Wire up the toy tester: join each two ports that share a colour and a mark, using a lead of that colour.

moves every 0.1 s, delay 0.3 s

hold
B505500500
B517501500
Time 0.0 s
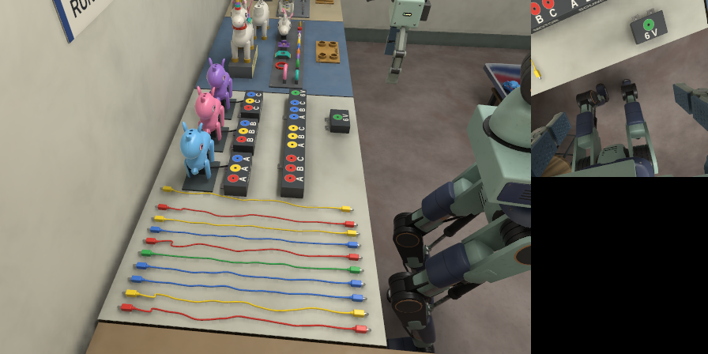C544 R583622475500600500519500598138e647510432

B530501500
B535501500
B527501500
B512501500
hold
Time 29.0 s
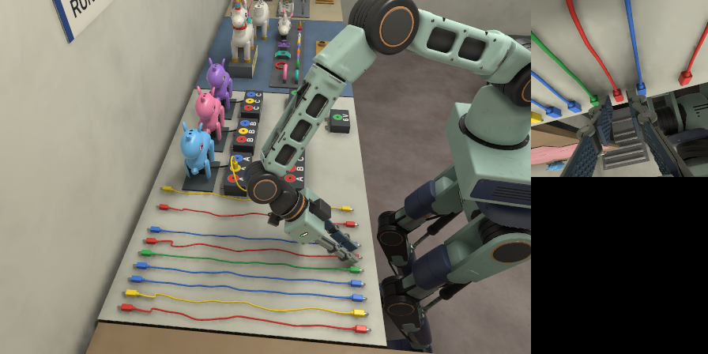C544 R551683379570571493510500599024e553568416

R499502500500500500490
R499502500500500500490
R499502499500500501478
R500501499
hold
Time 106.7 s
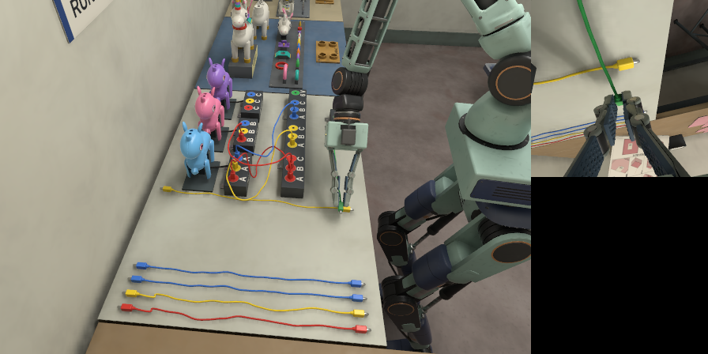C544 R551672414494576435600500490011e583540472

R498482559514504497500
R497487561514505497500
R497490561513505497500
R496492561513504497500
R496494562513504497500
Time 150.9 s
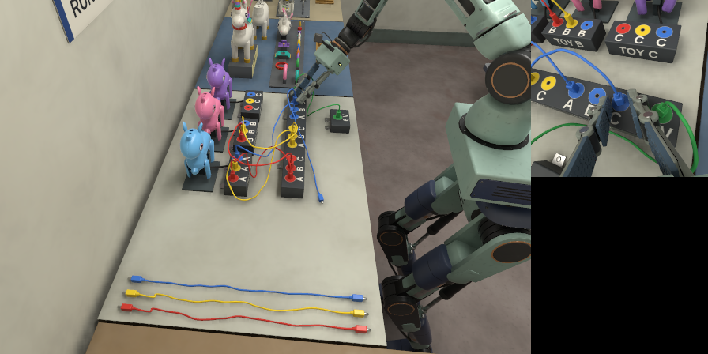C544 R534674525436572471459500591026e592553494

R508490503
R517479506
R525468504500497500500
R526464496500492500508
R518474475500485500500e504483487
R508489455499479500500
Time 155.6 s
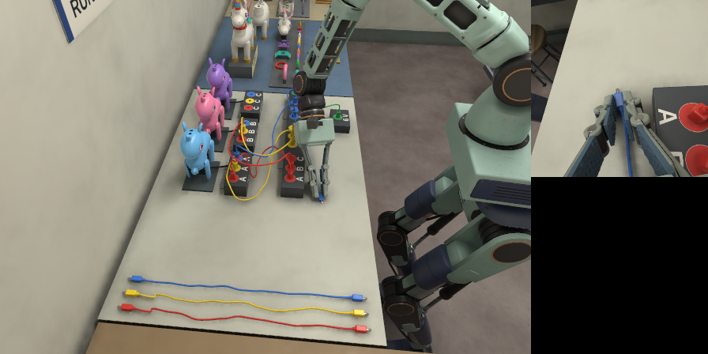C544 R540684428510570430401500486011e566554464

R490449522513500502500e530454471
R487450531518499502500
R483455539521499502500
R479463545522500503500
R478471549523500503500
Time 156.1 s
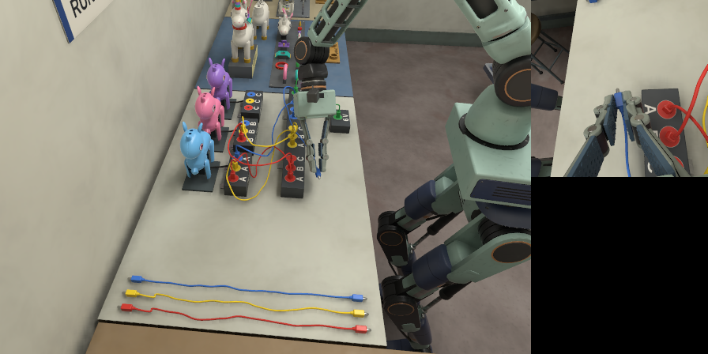C544 R537664436507581442401500487011e575537455

R476478553524500503500
R475484554524500503500
R474488556523500503500
R474492556523500503500e487507487
R474497557523499503500e483511487
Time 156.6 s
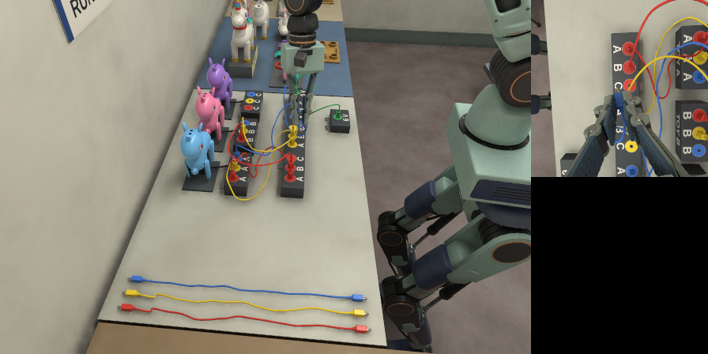C544 R526647462503598481401500487011e586526443

R474499557523499503500e480514489
R474502558522500503500e477518489
R474504558523500504500
R474506557523499504500
R474509557523499503500
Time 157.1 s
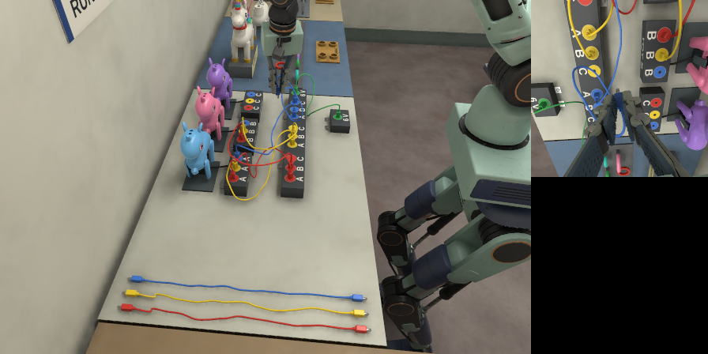C544 R512643493498597522401501487011e580530437

R475516555522500503500
R476525551521500503500
R482537539517499503500
R489544524511499502500e473552489
R495541512506499501500
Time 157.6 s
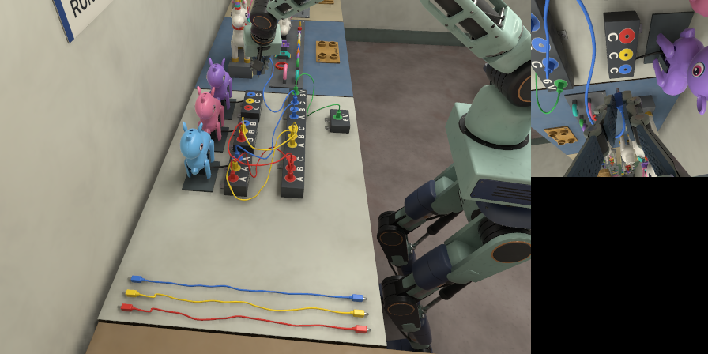C544 R499648524493581559401501487011e564546433

R498532504
R500518501
hold
R501501500500500500500
hold
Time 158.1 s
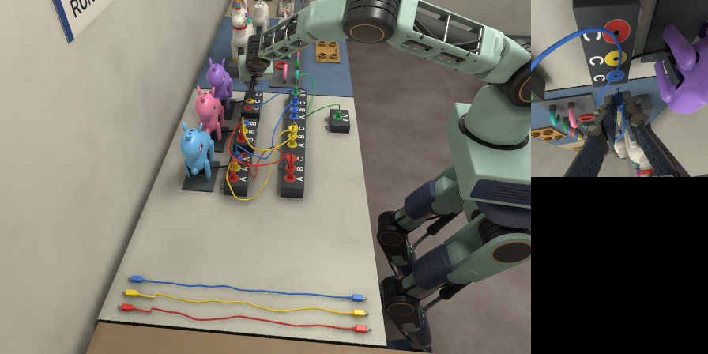C544 R494667533491571570401501486011e551569430

hold
R506493498501500500500
R514485497502500500500
R526484496502500500500
R536490496
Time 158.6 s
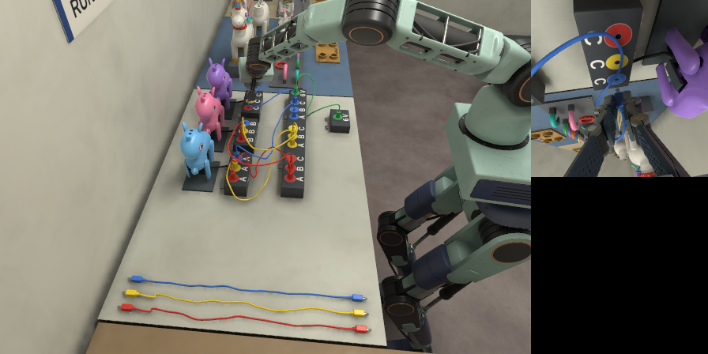C544 R495667533491571570401501486011e551570430

R543499496
R542508496
R526515498
R504516500
R481512502
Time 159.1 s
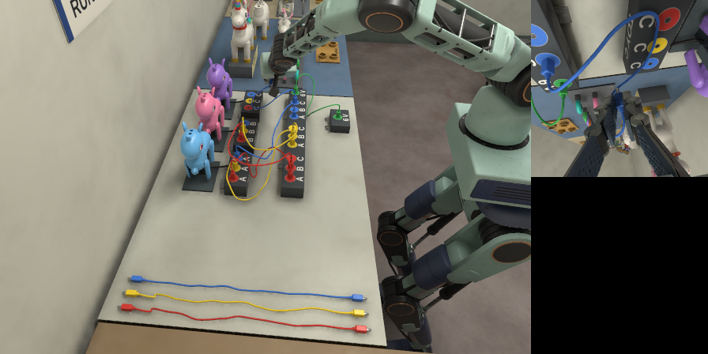C544 R512662531490570571401501486011e555560422

R463505504
R456501504
R458500504
R469499502e494514509
R483500501
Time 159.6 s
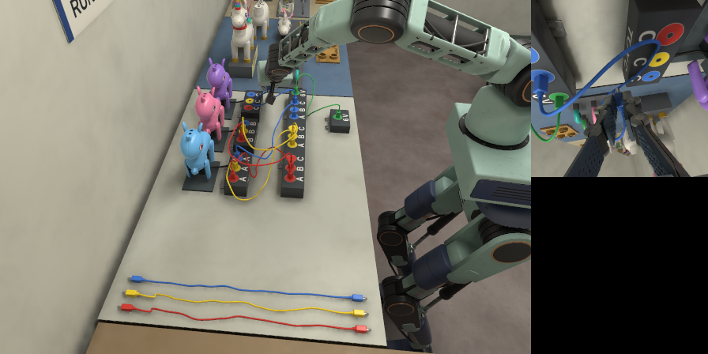C544 R503668532492570571401502487011e552567425

hold
R499500500
hold
hold
R499504501498500500500
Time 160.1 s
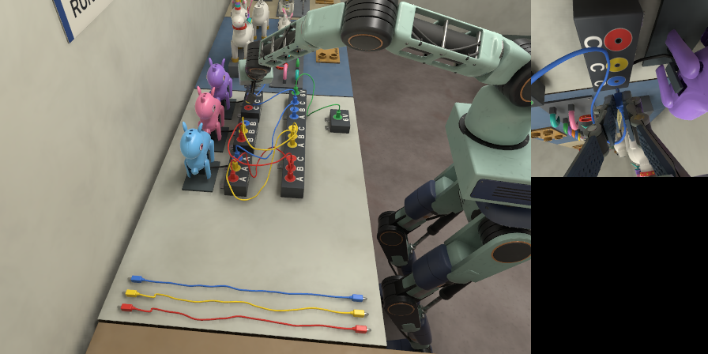C544 R494668533491570571401501487011e550572428

R499507501496500500500
R500507501
R501506500
R500506499
R500505500
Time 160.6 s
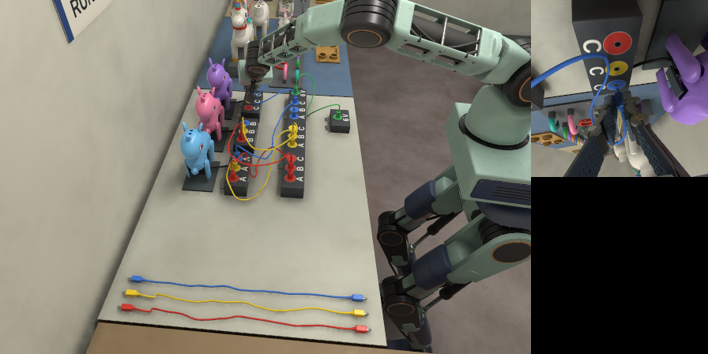C544 R494670533491572569401501487011e550571430

R500504500
hold
hold
R500509500
R500516500
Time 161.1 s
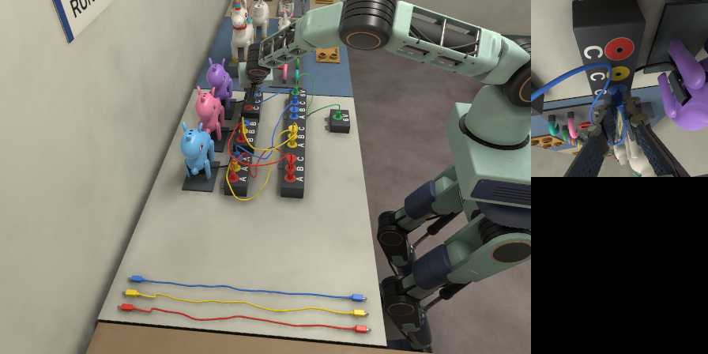C544 R494672533491572569401501486011e550572430

R500519500
R501519500
R501520501
hold
hold
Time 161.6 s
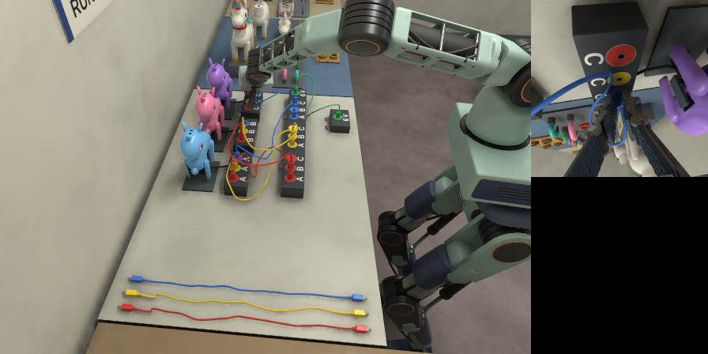C544 R494673533490570571401500486011e549575429

R501510501
R501502501
R501500501
hold
hold
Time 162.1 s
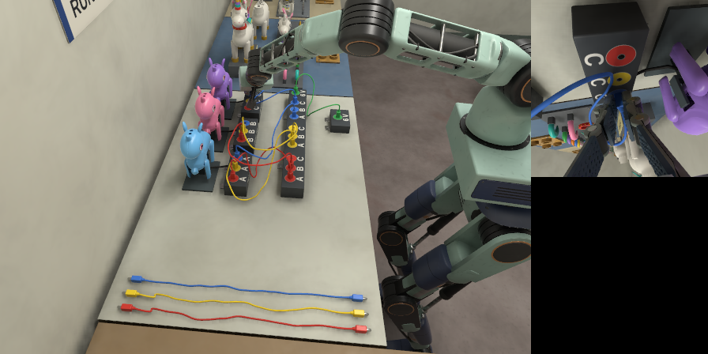C544 R494673533490570570401500486011e549575429

R501500500500500499515
hold
R500500500
hold
hold
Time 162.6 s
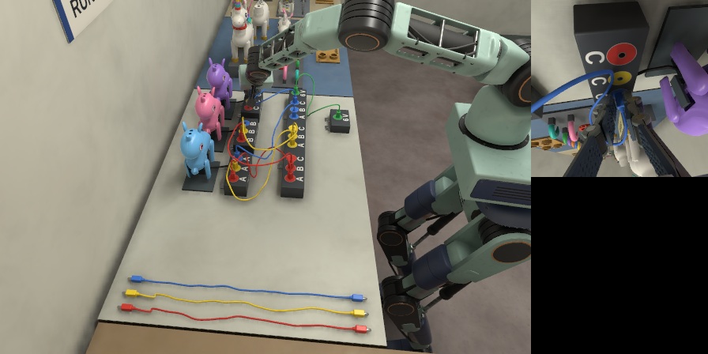C544 R494673533491572569401501486018e550573431

hold
R501489491
R502478480499501500500
R502465468498505500500
R502460462497511500508
R500461455494519500500e509484484
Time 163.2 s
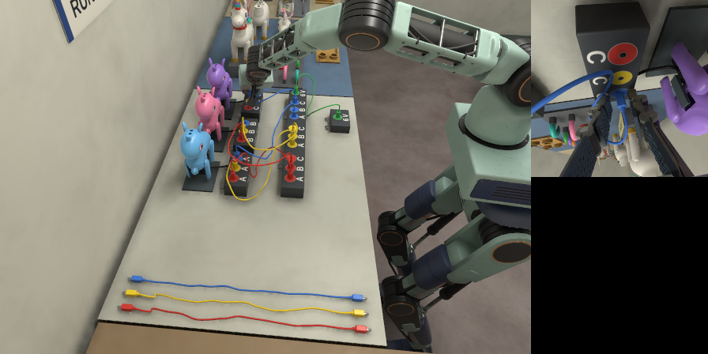C544 R494672532491572569401501486026e550572430

R501469451491525500500e503496491
R503480446491527500500
R508488442493526501500
R511493438494525501500
R514496437495523501500
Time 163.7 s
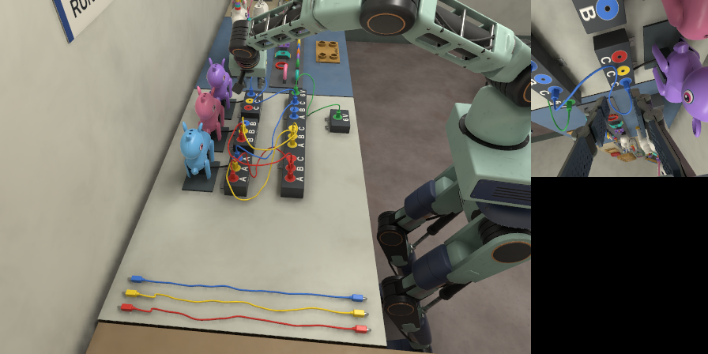C544 R495652510507578562401500512034e556561420

R516499439496521501500
R517500438497520501500e506499477
R518501438498519501500e507499475
R519503438498518500500e509499476
R520504438498517500500
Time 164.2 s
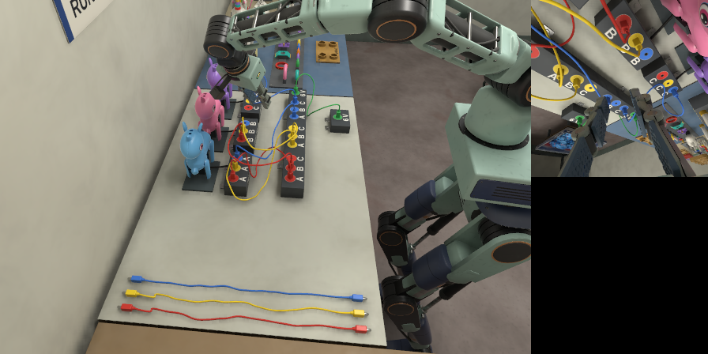C544 R501648477529584546415500553034e557560412

R520504438499517500500
R521504438500517500500
R521506440500516499500
R522507440499515499500e511502478
R522508441500514498500
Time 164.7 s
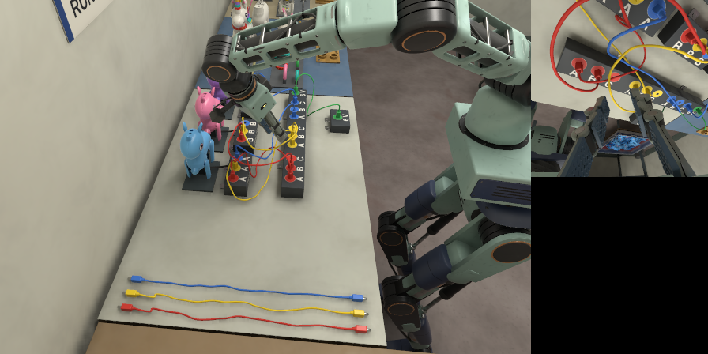C544 R511649443540586533437500578034e563558399

R523508441501514498500
R523510441500514497500
R524511442500513496500
R524513442501512495500e507512481
R524514444501511495500e506515481
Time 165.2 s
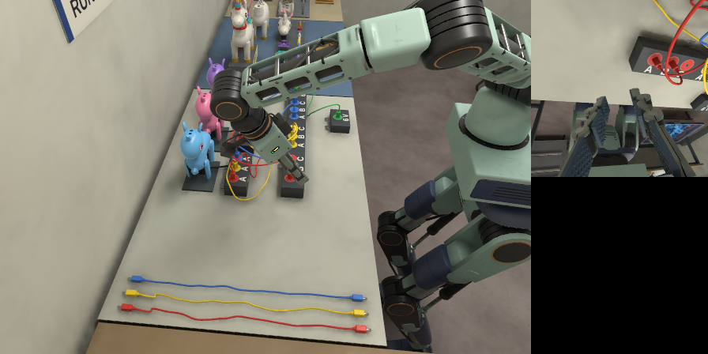C544 R523653410548585522461499592034e569559386

R525516444500511494500e506516483
R526519445500511493500
R526522447500510492500
R523526454500508492500
R520527462500507493500
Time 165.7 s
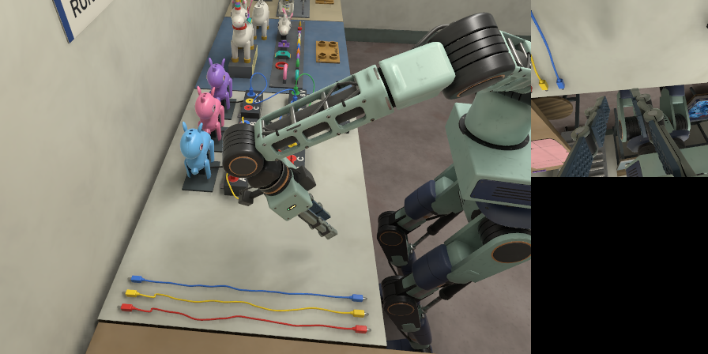C544 R536660378559580511483499598034e573566376

R513526474500505495500
R507523486499503498500
R503514495
hold
hold
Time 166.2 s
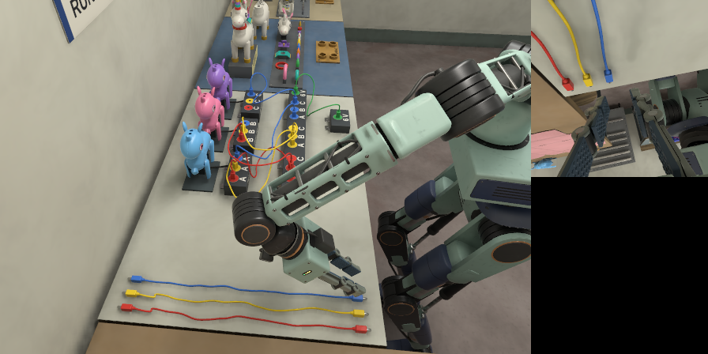C544 R547674355570571504496498600034e572579371

hold
R499506501500505500494
R500513503500510499492e497504503
R500515503500508499500
R500513501
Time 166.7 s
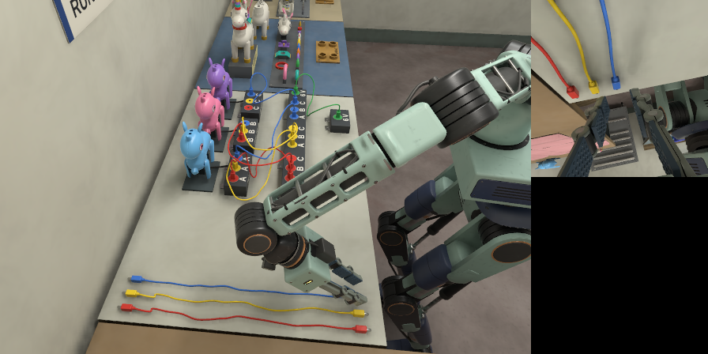C544 R548678353571571501499500600034e571581371

R500509500
R500507500
hold
hold
R499503500500500501490
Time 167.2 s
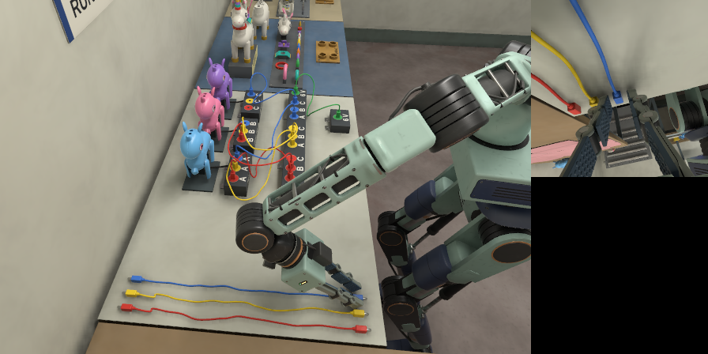C544 R548684354571570495508499600026e570585372

R500503500500500501490
R500503500500500501490
R500502499500500500484
hold
hold
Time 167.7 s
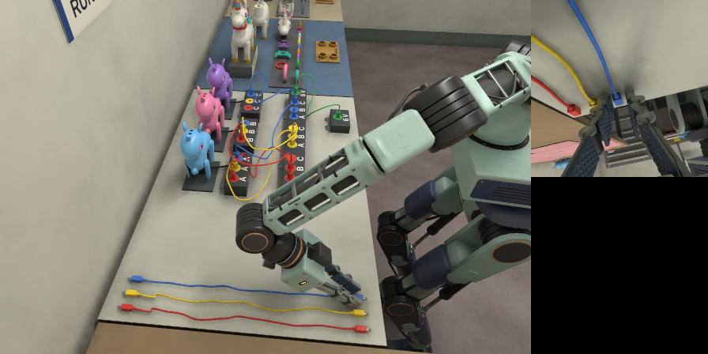C544 R548684355571570495508500600016e569585372

hold
hold
hold
hold
R500488503500499502500
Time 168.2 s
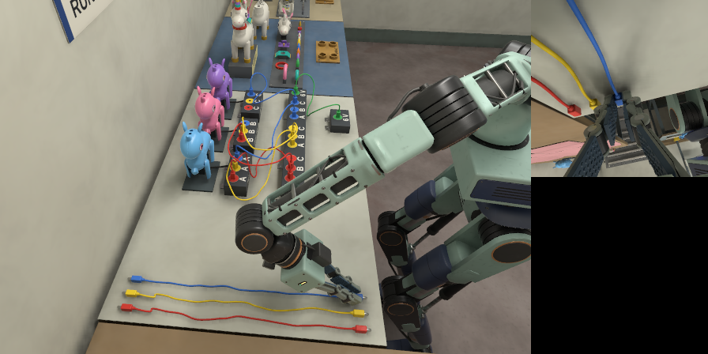C544 R548684354571570495508500600011e569585372

R500474509500499503500
R501461522500498506500
R501456536501497509500e523446501
R501456545501496511500e527445504
R501461552501495512500e527448510
R501467558501494512500e526452515
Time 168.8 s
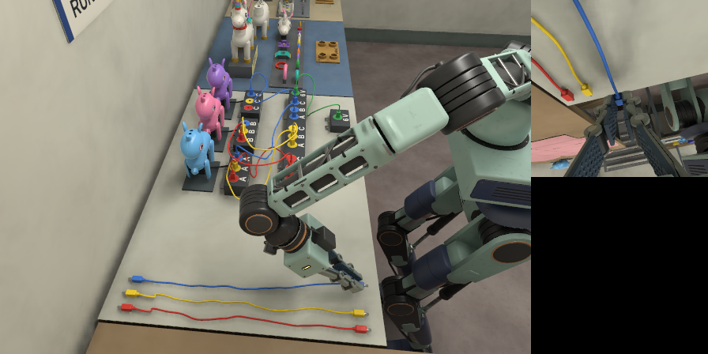C544 R548674359567574495507500600011e573573372

R501471560501495512500e524457519
R501476562501495511500e521462521
R501481563501495511500e518467523
R500484565501495511500e516469526
R500487566500496511500e514473528
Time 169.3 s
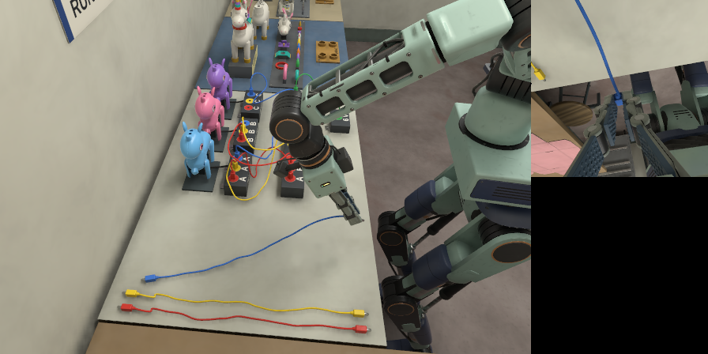C544 R549654388549587500499501600011e588544379

R499490566500496511500e511478529
R499492567500496511500e508480530
R497494566500496511500e505484531
R495496566500496511500e502487532
R493497565500496512500e499490533
